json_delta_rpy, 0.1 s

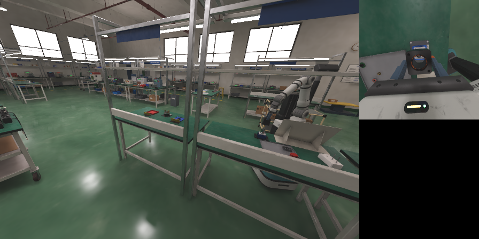R 220 -453 1047, -7 -18 -98, -92 39 0, 66. Base. Camera 1557 -1317 1492, -93 -8 -37, -10 99 3

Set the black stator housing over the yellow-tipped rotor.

{"arm": {"position": {"x": 0.3, "y": -0.1, "z": -2.2}, "rotation": {"roll": 0.0, "pitch": -0.1, "yaw": -0.2}, "grip": 0.51}}
